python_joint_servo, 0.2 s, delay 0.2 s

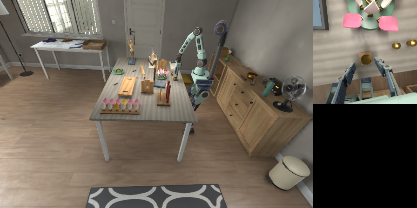R joints 39 17 11 140 -8 24 -29, 300 -152 99, 0 0 -100, 13 -99 0, 69. Torso joints 375. Base. Camera 618 1800 1024, -3 -80 -60, -100 -1 6
arm.servo_j([0.682, 0.294, 0.184, 2.436, -0.133, 0.415, -0.511])
arm.gripper.move(0.069)
torso.move(0.375)
base.move(0.000, 0.000, 0.000)

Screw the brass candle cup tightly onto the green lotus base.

arm.servo_j([0.677, 0.318, 0.173, 2.437, -0.145, 0.389, -0.504])
